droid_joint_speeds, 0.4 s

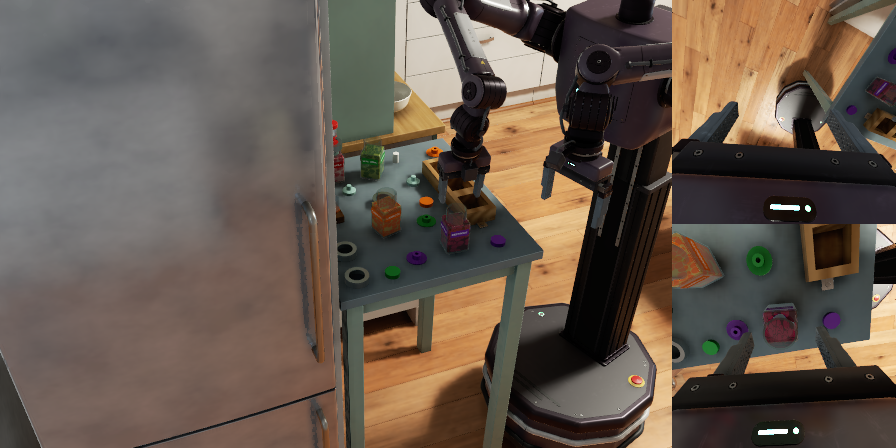R joints 118 21 -124 106 -68 21 102, 445 -114 1024, -5 -11 -99, -92 39 1, 76. L joints 144 33 -133 100 -75 41 145, 489 218 1194, 0 0 -100, 0 -100 0, 110. Torso joints 801. Base. Camera 1537 904 2058, -46 -65 -60, -80 60 -3

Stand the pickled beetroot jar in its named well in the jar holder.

[-0.07, -0.07, -0.01, -0.10, 0.01, -0.02, 0.00, 0.31, 0.00, 0.00, 0.00, 0.00, 0.00, 0.00, 0.00, 0.00, 0.000, 0.000, 0.000, 0.000]
